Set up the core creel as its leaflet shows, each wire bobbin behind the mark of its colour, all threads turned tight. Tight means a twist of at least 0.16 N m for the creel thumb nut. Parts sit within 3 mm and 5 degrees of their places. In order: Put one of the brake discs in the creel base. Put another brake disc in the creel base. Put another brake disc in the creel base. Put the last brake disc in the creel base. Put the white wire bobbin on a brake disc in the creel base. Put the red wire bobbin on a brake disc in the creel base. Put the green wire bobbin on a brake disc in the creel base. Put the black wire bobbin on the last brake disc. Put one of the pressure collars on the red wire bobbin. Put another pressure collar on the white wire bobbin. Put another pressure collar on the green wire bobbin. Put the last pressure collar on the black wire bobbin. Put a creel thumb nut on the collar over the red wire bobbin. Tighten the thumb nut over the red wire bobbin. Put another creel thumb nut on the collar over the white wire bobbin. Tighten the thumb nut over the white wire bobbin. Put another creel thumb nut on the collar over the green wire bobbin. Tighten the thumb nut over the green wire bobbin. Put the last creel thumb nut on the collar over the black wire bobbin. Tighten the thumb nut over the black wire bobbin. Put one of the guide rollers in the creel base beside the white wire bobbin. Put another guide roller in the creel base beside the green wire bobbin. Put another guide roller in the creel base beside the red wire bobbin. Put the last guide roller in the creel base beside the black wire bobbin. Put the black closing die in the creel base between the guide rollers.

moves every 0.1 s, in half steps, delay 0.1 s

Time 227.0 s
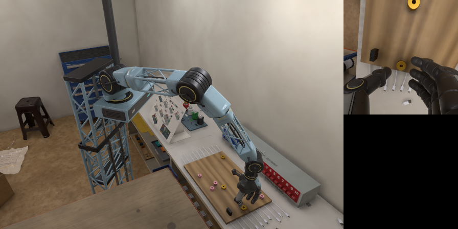C532 R593769456499600501580500560041t500467676i530531678m500531678r470531678e524611472

R500520503
hold
hold
R500500500
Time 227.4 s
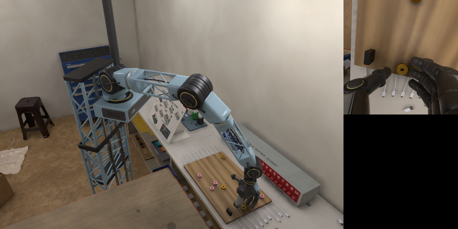C532 R594773456500600501580500560041t500467676i530531678m500531678r470531678e525613472

hold
R503506500
R506512502
R507520504
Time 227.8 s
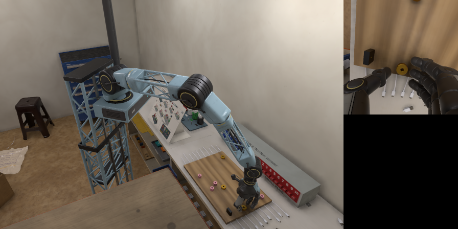C532 R594774456500600501580500560041t500467676i530531678m500531678r470531678e525614473

R506522502
R503516500
hold
hold
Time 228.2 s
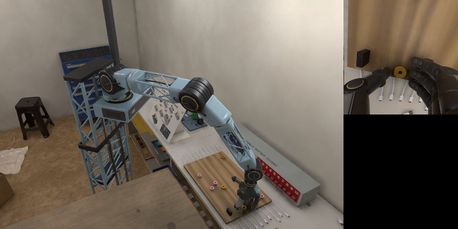C532 R595778456500600501580500560041t500467676i530531678m500531678r470531678e526617473

Rt500504500i500497500m500496500r500497500
Rt500507500i500493500m500492500r500493500
Rt500510500i500490500m500490500r500490500
Rt500505500i500495500m500495500r500495500
Rt500505500i500495500m500495500r500495500
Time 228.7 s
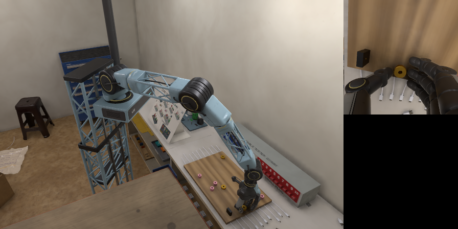C532 R595778456500600500580500560027t500473676i530523678m500523678r470523678e526617473

Rt500502499i500501500m500498499r500501500
Rt500505498i500499499m500497498r500499499
Rt500507497i500499499m500496498r500499499
Rt500506498
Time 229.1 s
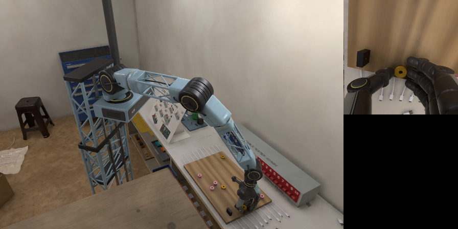C532 R595778456500600500580500560025t500475675i530521677m500524678r470521677e526617473

Ri500498500m500494499r500498500
hold
Ri500499500
hold
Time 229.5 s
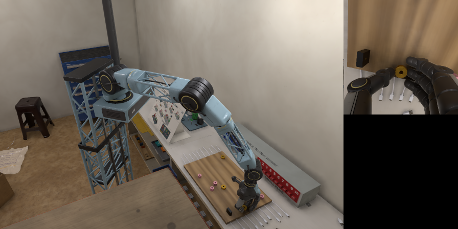C532 R595778456500600501580500560025t500476675i530520677m500524678r470520677e526617473

R500496500t500505499m500493498
R500486500
R500466500
R499444501
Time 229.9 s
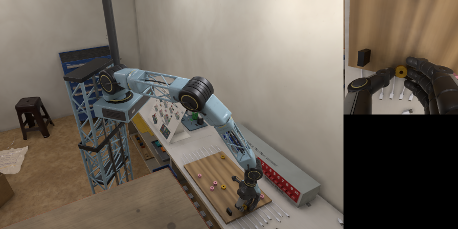C532 R595775456500600500580500560025t500476675i530520677m500524678r470520677e526614473

R498420509500498500500
R496400523500496500500e480412501
R491396546501492501500e484404515
R485404572501486501500e489402530
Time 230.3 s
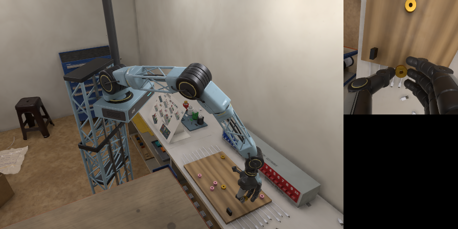C532 R594756461501600500578499562025t500476675i530520677m500524678r470520677e523597475

R478426598500478503500e497412543
R476450618500470503500
R472472628501462501500
R472488631501452501500
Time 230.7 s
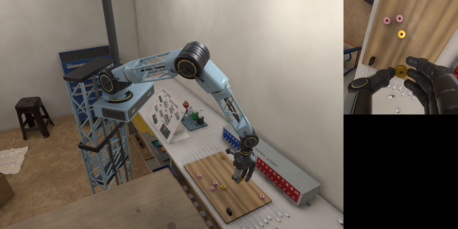C532 R589744484500600500564500577025t500476675i530520677m500524678r470520677e523580485

R470496631500444500500
R471498632500440500500
R473498631501438501500
R471498629501438501500
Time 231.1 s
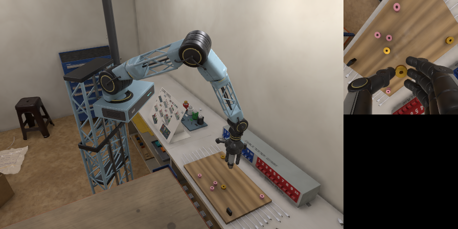C532 R583744512500600500526500597025t500476675i530520677m500524678r470520677e527575497

R471498629501438501500
R471498632501438501500
R471498632500438500500
R471498629501438499500
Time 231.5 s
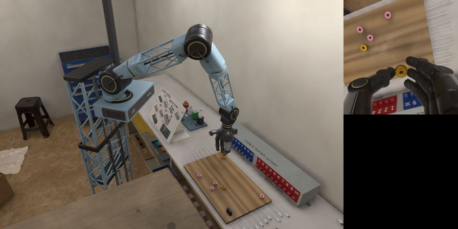C532 R577744539500600500481500598025t500476675i530520677m500524678r470520677e532572512

R471498629503438500500
R471498629501438501500
R474498629500438500500e518508564
R472500631500438500500e517510566
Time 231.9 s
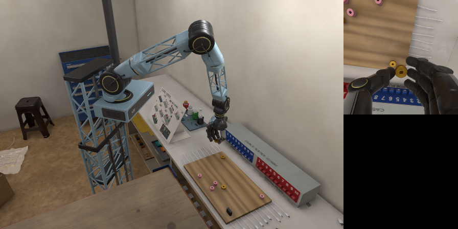C532 R571743567500600500439500579025t500476675i530520677m500524678r470520677e536572527

R471500629503438500500e517512566
R471498629503438500500e515514567
R471498629501438499500e515518564
R471498632500438500500
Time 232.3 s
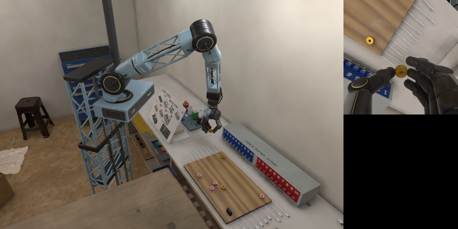C532 R565743594500600501410500544025t500476675i530520677m500524678r470520677e539575541

R473498631500438500500
R471498629503438500500
R471498629503438500500
R471500629501438499500
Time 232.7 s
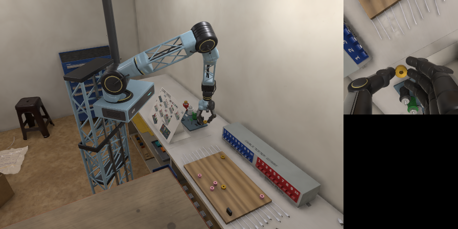C532 R559743621499600501400499500025t500476675i530520677m500524678r470520677e542581555

R472498631501438499500i500499500m500492498r500499500
R473498631501438499500
R471498629501440499500e504546571
R471500629501444499500
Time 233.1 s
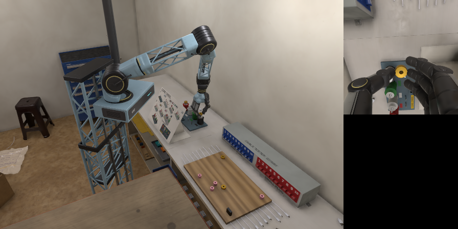C532 R553743649500600500410500456025t500476675i530519677m500524679r470519677e543590570

R472500631503450500500
R473498631503456500500
R471500629501466499500
R471502629501474499500
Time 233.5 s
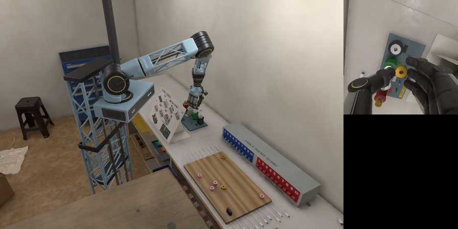C532 R547743676499600500429500430025t500476675i530519677m500524679r470519677e541600588

R472510625501482499500e478554588
R474518613501490499500
R481528588
R488536559
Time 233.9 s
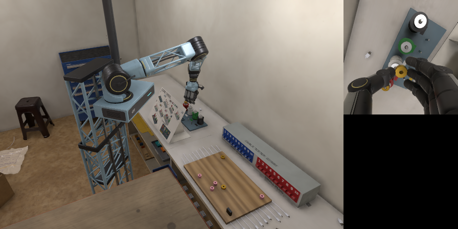C532 R542747700499600500436500424025t500476675i530519677m500524679r470519677e536611605

R493536529m500491497
R498530509
R500518500
R499508499
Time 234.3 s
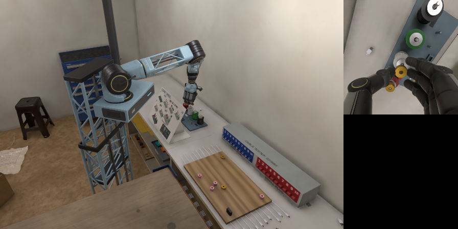C532 R541753704500600501435500424024t500476675i530519677m500524678r470519677e535617610

hold
hold
hold
R496500499t500507499i500499500m500490497r500499500
R491504498t500507498i500498500
